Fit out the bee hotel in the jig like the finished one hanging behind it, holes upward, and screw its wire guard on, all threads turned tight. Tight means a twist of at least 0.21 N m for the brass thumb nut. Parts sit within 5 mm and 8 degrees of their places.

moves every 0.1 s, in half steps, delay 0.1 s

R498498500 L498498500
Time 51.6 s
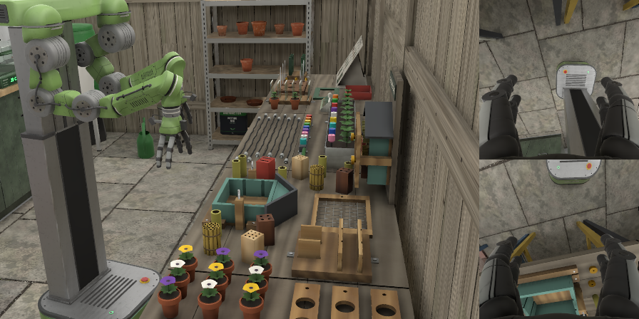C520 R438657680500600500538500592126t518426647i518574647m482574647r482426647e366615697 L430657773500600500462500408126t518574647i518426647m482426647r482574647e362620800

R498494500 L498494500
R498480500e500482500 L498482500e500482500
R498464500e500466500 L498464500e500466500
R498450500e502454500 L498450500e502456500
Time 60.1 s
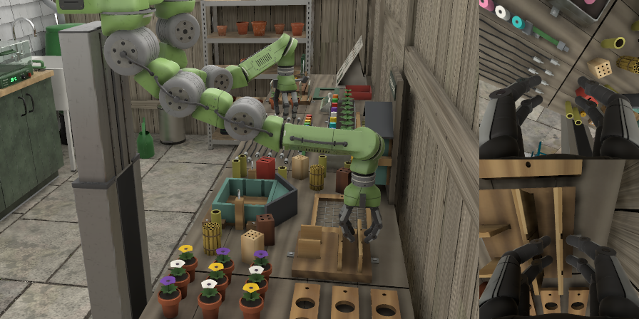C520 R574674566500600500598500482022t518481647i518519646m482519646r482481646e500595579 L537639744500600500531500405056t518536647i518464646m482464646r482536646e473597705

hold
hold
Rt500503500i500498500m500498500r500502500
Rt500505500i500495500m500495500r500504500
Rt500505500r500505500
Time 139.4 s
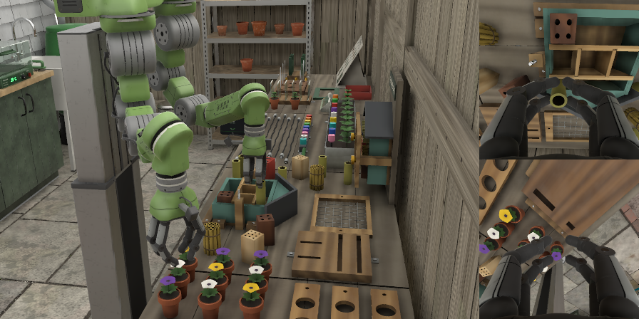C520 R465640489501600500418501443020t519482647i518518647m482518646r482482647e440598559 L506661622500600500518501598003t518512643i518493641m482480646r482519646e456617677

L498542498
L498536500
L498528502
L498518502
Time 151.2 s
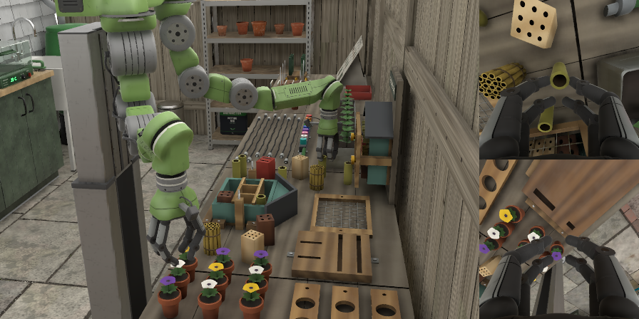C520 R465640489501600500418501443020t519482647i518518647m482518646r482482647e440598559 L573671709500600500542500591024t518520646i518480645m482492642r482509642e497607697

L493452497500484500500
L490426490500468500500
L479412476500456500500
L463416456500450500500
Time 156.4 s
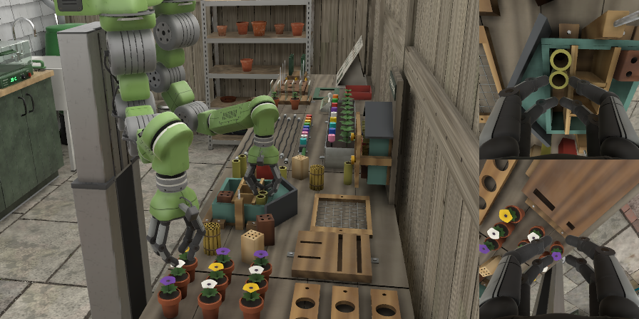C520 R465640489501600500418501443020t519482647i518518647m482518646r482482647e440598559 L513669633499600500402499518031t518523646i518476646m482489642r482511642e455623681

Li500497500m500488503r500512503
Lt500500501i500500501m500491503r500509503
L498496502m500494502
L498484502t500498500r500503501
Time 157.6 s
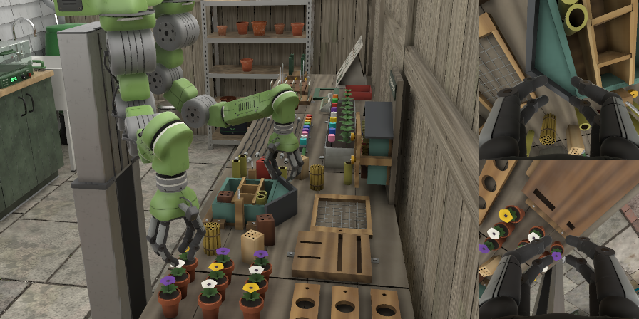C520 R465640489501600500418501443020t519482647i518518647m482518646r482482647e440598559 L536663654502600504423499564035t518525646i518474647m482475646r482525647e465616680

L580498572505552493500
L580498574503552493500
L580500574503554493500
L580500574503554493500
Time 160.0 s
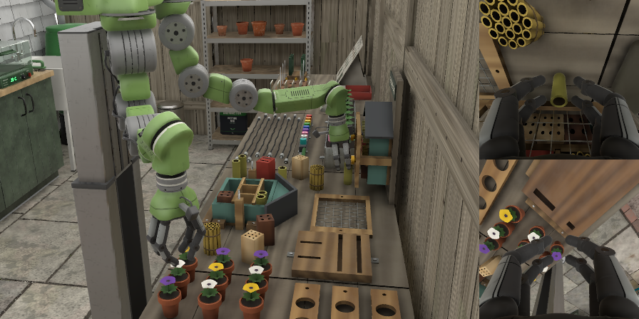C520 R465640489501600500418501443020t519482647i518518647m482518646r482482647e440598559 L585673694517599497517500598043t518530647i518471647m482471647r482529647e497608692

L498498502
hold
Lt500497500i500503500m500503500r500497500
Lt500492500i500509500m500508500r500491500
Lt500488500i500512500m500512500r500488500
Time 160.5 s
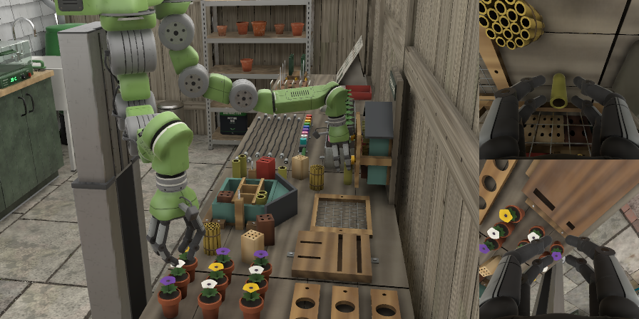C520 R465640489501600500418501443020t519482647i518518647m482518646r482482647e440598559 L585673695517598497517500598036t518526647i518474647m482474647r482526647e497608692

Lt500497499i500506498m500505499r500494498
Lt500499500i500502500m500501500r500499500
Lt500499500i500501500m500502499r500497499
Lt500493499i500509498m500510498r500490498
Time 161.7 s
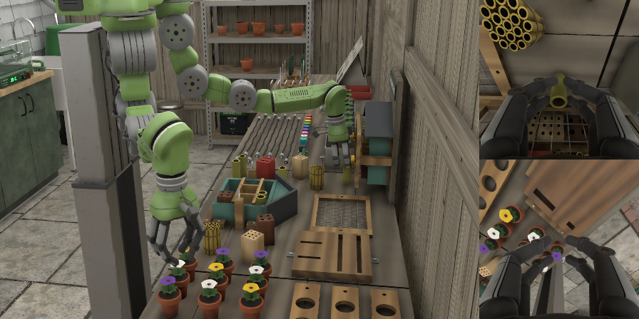C520 R465640489501600500418501443020t519482647i518518647m482518646r482482647e440598559 L582672695517598497517500598015t518516646i518485646m482479647r482521647e494609692

L467504507m500507499r500494499
L481506506m500508499r500493499
L491506504m500508498r500492498
Lm500509498r500491498
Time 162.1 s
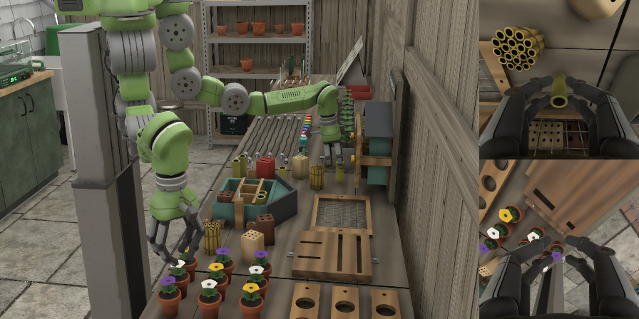C520 R465640489501600500418501443020t519482647i518518647m482518646r482482647e440598559 L578673696517598497517500598017t518516647i518484647m482480648r482521648e490611692

Lm500509497r500490497
hold
Lt500503500i500497500m500507497r500492497
Lt500508500i500492500m500501497r500498497
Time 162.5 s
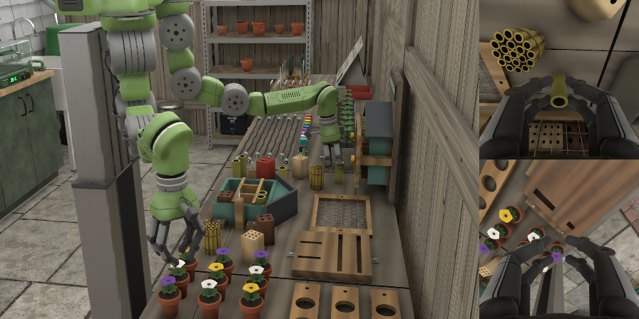C520 R465640489501600500418501443020t519482647i518518647m482518646r482482647e440598559 L578673696517598497517500598018t518517647i518483647m482480648r482521648e490611692

Lt500511500i500489500m500497497r500502497
Lm500496498r500503497
Lm500495499r500504498
Lm500495501r500505501
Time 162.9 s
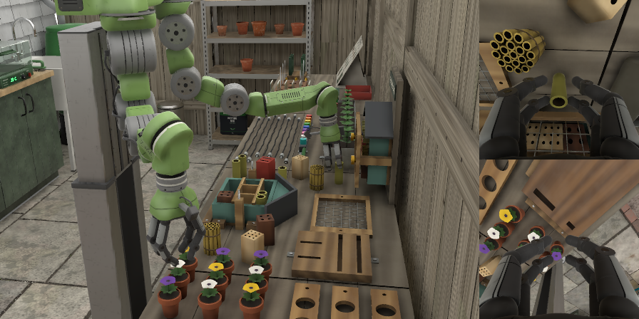C520 R465640489501600500418501443020t519482647i518518647m482518646r482482647e440598559 L578673696517599497517500598039t518528647i518473647m482476645r482523644e490611692

Lr500505502
L498488500
L498476500m500499501
L500464502502500512500
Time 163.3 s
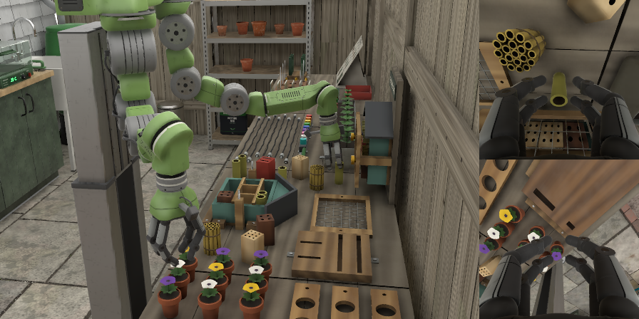C520 R465640489501600500418501443020t519482647i518518647m482518646r482482647e440598559 L578671696517598497517500598040t518528647i518472647m482473646r482528646e490611692

L500456502505500524500
L504460501505500524500
L502474502504500518500
L500486502502500510500
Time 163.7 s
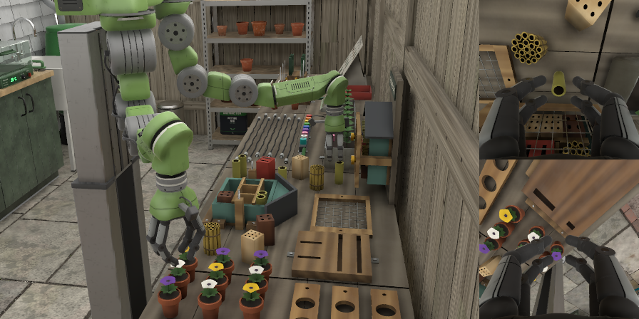C520 R465640489501600500418501443020t519482647i518518647m482518646r482482647e440598559 L578663696502600500517500598040t518528647i518472647m482472647r482528646e499602691

hold
hold
L496498501
hold
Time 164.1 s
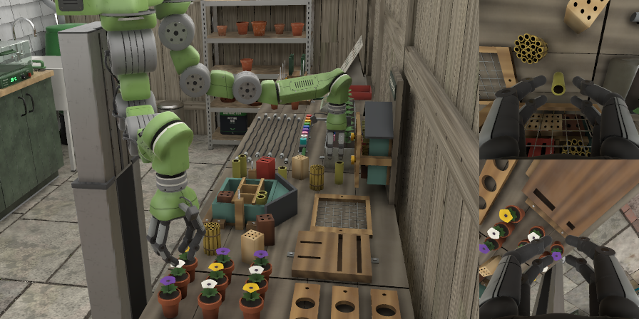C520 R465640489501600500418501443020t519482647i518518647m482518646r482482647e440598559 L578663696501600500517500598040t518528647i518472647m482472647r482528646e500601691

L498504500t500501500i500499500m500499500r500501500
L498510500
L496520501
L495532503
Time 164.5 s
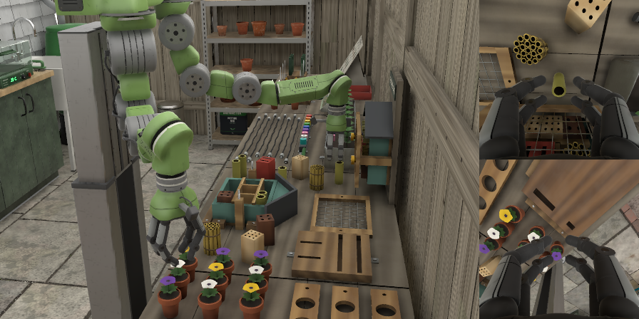C520 R465640489501600500418501443020t519482647i518518647m482518646r482482647e440598559 L578665696501600500517500598042t518529647i518471647m482472647r482529646e500602691

L495534503
L496524501
L498514500500500500500
hold
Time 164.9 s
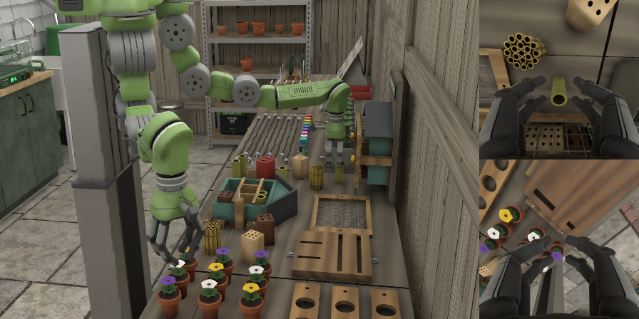C520 R465640489501600500418501443020t519482647i518518647m482518646r482482647e440598559 L577671696500600500517500598042t518529647i518471647m482471647r482529646e500604691

hold
hold
L498500502t500494500i500506500m500506500r500495500
Lt500489500i500512500m500511500r500489500
Lt500498499i500503499m500503499r500498499
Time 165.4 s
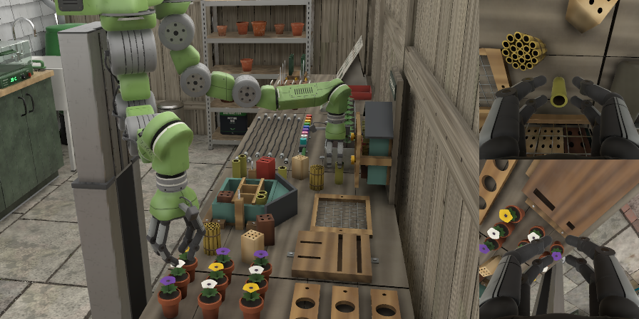C520 R465640489501600500418501443020t519482647i518518647m482518646r482482647e440598559 L577671696500600500517500598031t518523647i518476647m482476647r482524646e500604691

Lt500495498i500509497m500509497r500491498
Lt500496500i500504500m500501500r500501500
Lt500497501i500503501m500499501r500502501
Lt500498501i500501501m500498501
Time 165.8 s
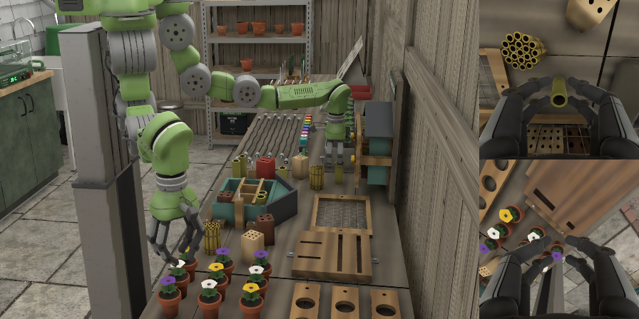C520 R465640489501600500418501443020t519482647i518518647m482518646r482482647e440598559 L577671696500600500517500598021t518519646i518482646m482478647r482523646e500604691

Lt500498499i500504499m500506499r500494499
Lt500493497i500511496m500513496r500487496
Lt500499500i500500501m500501500r500501500
Lt500499500i500502499m500505498r500495499
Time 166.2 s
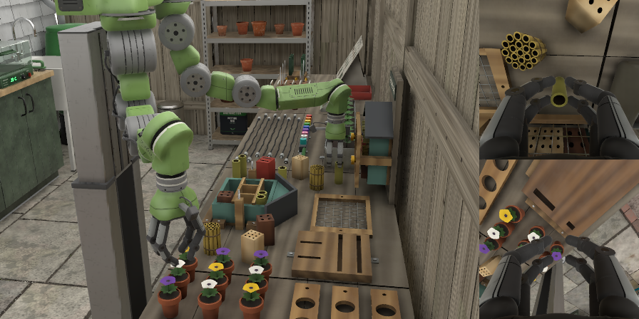C520 R465640489501600500418501443020t519482647i518518647m482518646r482482647e440598559 L577671696500600500517500598010t518514645i518489645m482480646r482522646e500604691

Lt500496499i500506498m500511496r500489497
Lt500491497i500513494m500516494r500483494
Lt500493497
L498492500t500497499i500505498m500515495r500485495
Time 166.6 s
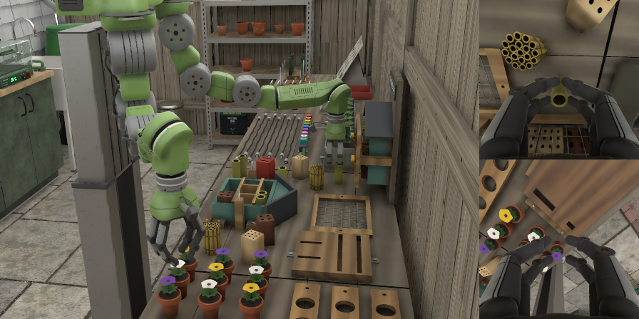C520 R465640489501600500418501443020t519482647i518518647m482518646r482482647e440598559 L577671696500600500517500598000t518509643i518496641m482481646r482520646e500604691

L498480500500502500500t500508503i500487505m500502501r500496501
L496458501500508500500m500503501r500495501
L491432498500518500500
L484414489500528500500t500502501m500506499r500493499
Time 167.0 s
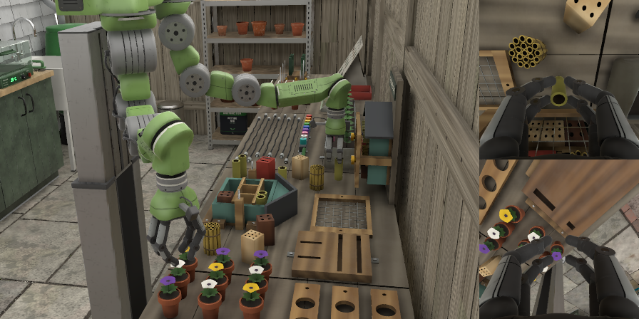C520 R465640489501600500418501443020t519482647i518518647m482518646r482482647e440598559 L577660695501600500527500596016t518516646i518484646m482479648r482520648e499602691

L471410477500536502500r500493499
L454420464498542502500m500507498r500492498
L440436453498546502500m500508498
L429456443500552502500m500509498r500492498
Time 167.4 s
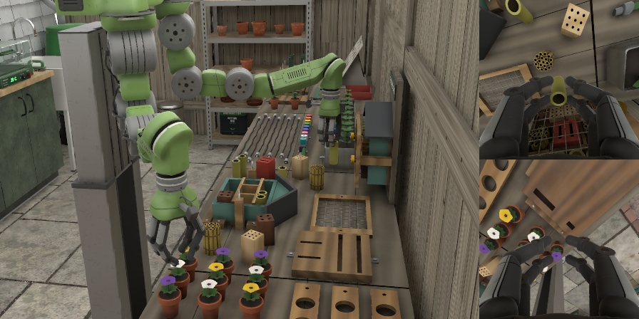C520 R465640489501600500418501443020t519482647i518518647m482518646r482482647e440598559 L566645687501600500555500583018t518517647i518483646m482479648r482520648e492596688

L424476436500554502500r500491497
L421490432500556502500m500510497
L419498433500558502500r500490496e435512482
L419500433498558502500m500511496r500490496
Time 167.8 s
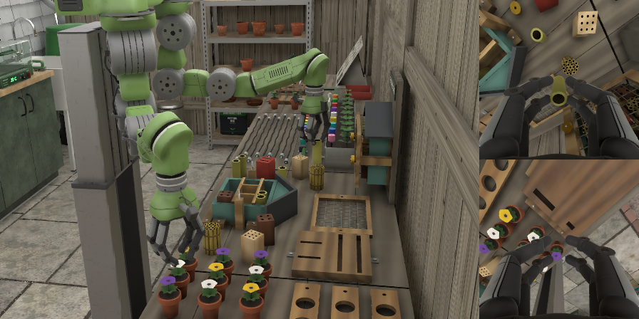C520 R465640489501600501418501443020t519482647i518518647m482518646r482482647e440598559 L550643672501600500584499554018t518517647i518483646m482480648r482520648e477597684

L420502434498556502500m500512496r500489496
L420500434498556502500m500512496
L417502433500554502500m500513496r500488496
L419502433500550502500m500513495
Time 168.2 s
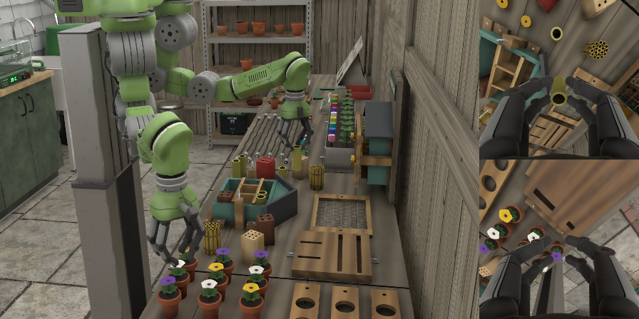C520 R465640489501600501418501443020t519482647i518518647m482518646r482482647e440598559 L533642657501600500599499516018t518517647i518483646m482480648r482520647e464599682

L419504433498548502500m500514495r500487495
L422506436498542502500
L427508441498534502500m500514495r500486495
L442512453498526502500m500515494
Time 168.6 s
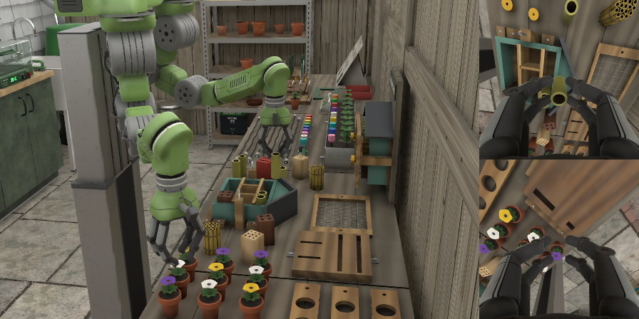C520 R465640489501600501418501443020t519482647i518518647m482518646r482482647e440598559 L519643645501600500599499490018t518517647i518483646m482480647r482520647e455602683

L462514471498516500500r500485495
L479512486500508500500m500515494
L491506496m500516494r500484494
L496502501r500483494
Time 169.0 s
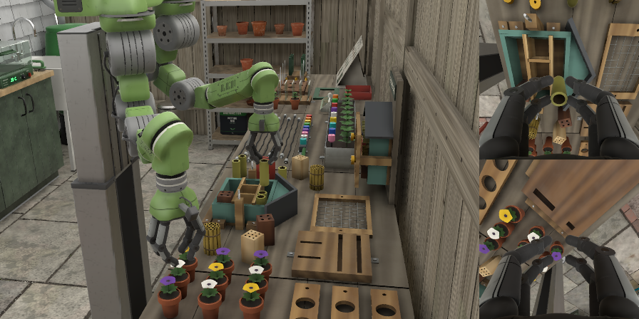C520 R465640489501600500418501443020t519482647i518518647m482518646r482482647e440598559 L514646641501600500598499482018t518517647i518483646m482481647r482520647e453603683

hold
Lm500517494r500482494
hold
Lm500518493
L497498505r500481493
hold
Lm500519493r500480493
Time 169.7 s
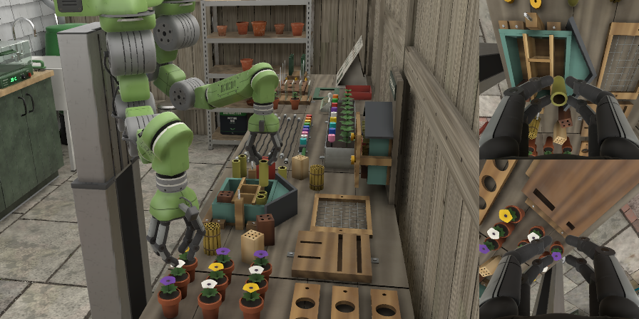C520 R465640489501600501418501443020t519482647i518518647m482518646r482482647e440598559 L514646641500600500598500482018t518517647i518483646m482481647r482520647e452603684

hold
Lm500520493r500479492
L498498502
L498494500504500499500
L498490498507500496500m500521492r500478492
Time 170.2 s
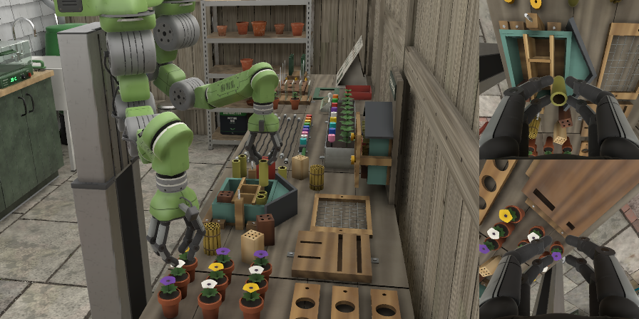C520 R465640489501600501418501443020t519482647i518518647m482518646r482482647e440598559 L514645641501600502598499482018t518517647i518483646m482481647r482519647e453603683

L498492500r500478491
Lm500522492
Lr500477491
Lm500523491
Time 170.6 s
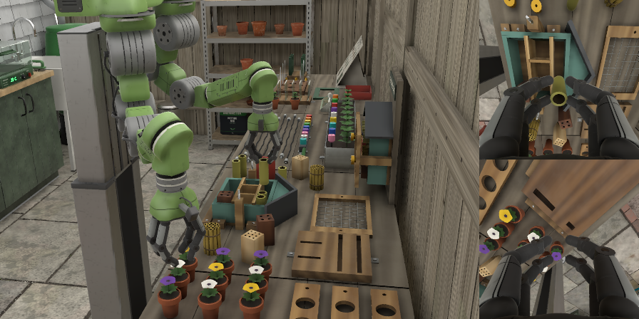C520 R465640489501600501418501443020t519482647i518518647m482518646r482482647e440598559 L514645640502600504598499482018t518517647i518483646m482481647r482519647e453602683

hold
L500504502r500476490e505508497
L500510502500500502500m500524490
L498514502
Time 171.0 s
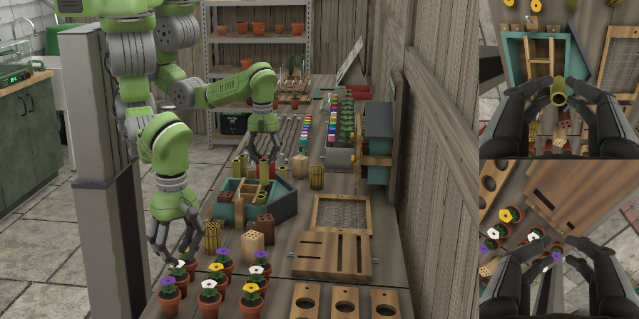C520 R465640489501600500418501443020t519482647i518518647m482518646r482482647e440598559 L514646640501600504598500482018t518517647i518483646m482481647r482519647e453603682

L498516502m500525490r500475490
L498518502
L498522502m500525489r500475489
L498526502m500526489
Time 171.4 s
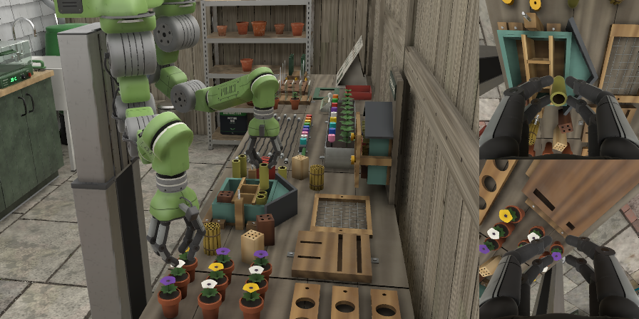C520 R465640489501600500418501443020t519482647i518518647m482518646r482482647e440598559 L514650640501600504598500482018t518517647i518483646m482481647r482519647e453606683

L498530502r500474489
L498536502
L498542502m500527488
L498544500
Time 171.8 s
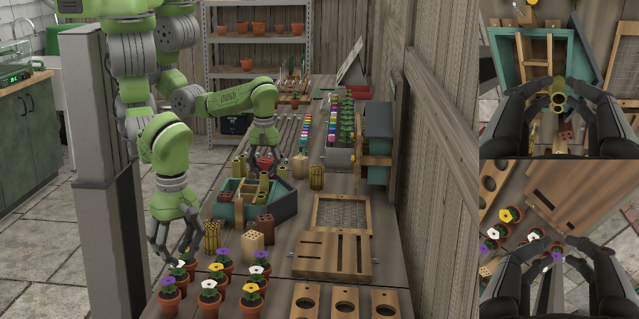C520 R465640489501600501418501443020t519482647i518518647m482518646r482482647e440598559 L514658640501600504598500482018t518517647i518483646m482481647r482519647e453610683

L498544500r500473488
L498536502m500528488
L498526502m500528487
L496518503r500472488
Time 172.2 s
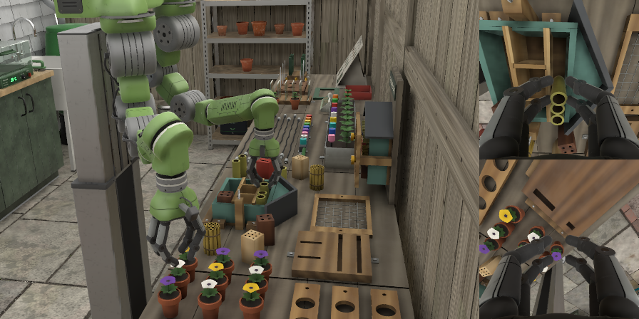C520 R465640489501600500418501443020t519482647i518518647m482518646r482482647e440598559 L514667640501600504598500482018t518517647i518483646m482481647r482519647e452614683

L496510503m500529487r500472487
L498504502
hold
Lm500530486r500471487
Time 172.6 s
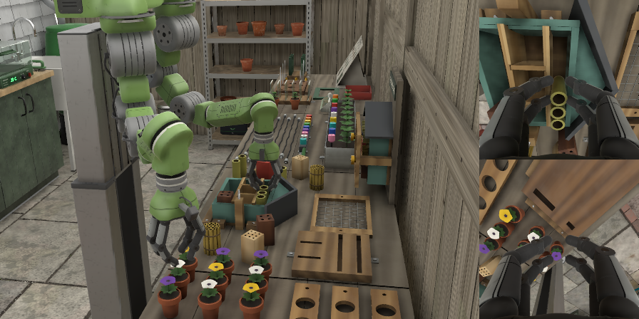C520 R465640489501600501418501443020t519482647i518518647m482518646r482482647e440598559 L514668640501600504598500482018t518517647i518483646m482481647r482519647e452615683

hold
Lt500503500i500497500m500527487r500474487
Lt500509500i500491500m500521488r500479489
Li500492500m500520489r500481489
Lm500519490r500482490
Lm500518491r500483491
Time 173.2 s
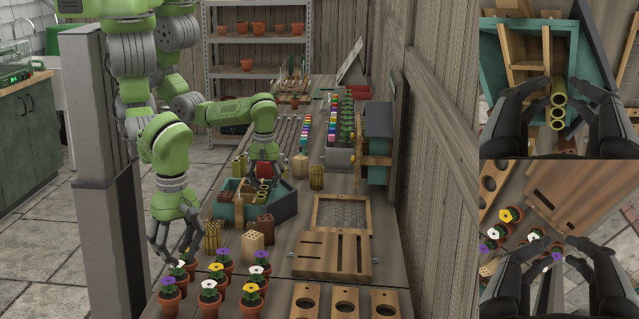C520 R465640489501600501418501443020t519482647i518518647m482518646r482482647e440598559 L514667640501600504598500482033t518525647i518476646m482481645r482520645e452615683

Lm500516492r500483492
L498498502m500515493r500484493
L498484502m500514494r500485494
L499466504m500513495r500486495
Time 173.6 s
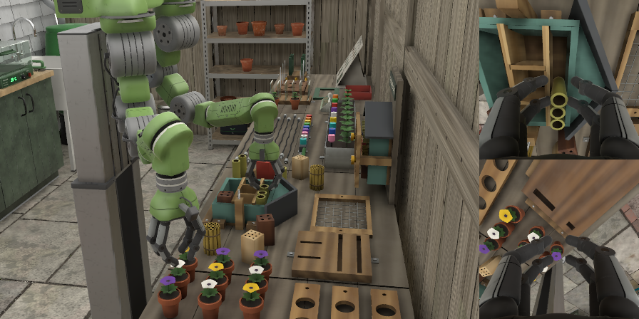C520 R465640489501600501418501443020t519482647i518518647m482518646r482482647e440598559 L514667640501600504598500482035t518526647i518475647m482481644r482520644e452615683

L502438510m500512496r500487496
L508416519m500511497r500489497
L520412541m500510497e512460498
L535424562498500500500m500509498r500490498e516472501
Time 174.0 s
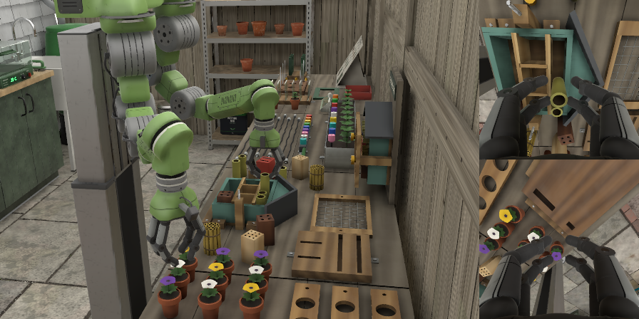C520 R465640489501600501418501443020t519482647i518518647m482518646r482482647e440598559 L515653643501600503598499482035t518526647i518475647m482480644r482520644e453608683

L547448580m500508498r500491498e521482502
L555470591m500507499r500493499e527490503
L556484597m500507499r500494499
L555494599500500500500m500506499r500495499
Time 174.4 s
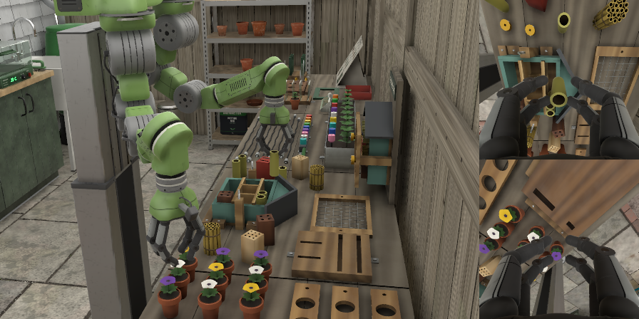C520 R465640489501600501418501443020t519482647i518518647m482518646r482482647e440598559 L528643662501600502598500482035t518526647i518475647m482480645r482520646e458605684

L547498603m500505499r500496499
L540500606500498500500m500504499r500496499
L530500610m500503500r500497499e524500518
L522500612500500500500m500502500r500498499e520502520
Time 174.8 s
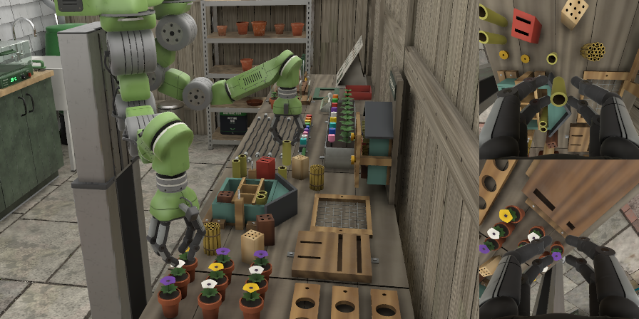C520 R465640489501600501418501443020t519482647i518518647m482518646r482482647e440598559 L536643681500600501599500483035t518526647i518475647m482480646r482520646e463604687

L511500614m500501500r500499500e517500523
L502498614500500498500m500501500r500501500
L492500614m500499500
L486500613500500500500r500501500
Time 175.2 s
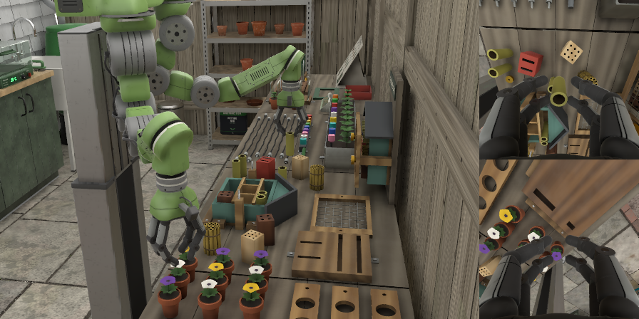C520 R465640489501600501418501443020t519482647i518518647m482518646r482482647e440598559 L538643705500600500599500483035t518526647i518475647m482479646r482522646e466603693

L483498607m500498500r500502500
Re500498500 L483500597m500497500r500503501e509502527
L486500574m500497500r500503501e508504521
L491500547e507500515
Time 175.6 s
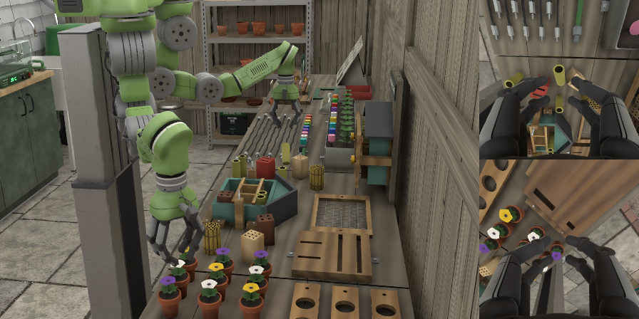C520 R465640489501600500418501443020t519482647i518518647m482518646r482482647e440598559 L535643729500600499599500483035t518526647i518475647m482476646r482524647e468603698

L494498522e503498505
Lm500499500e500500502
hold
hold
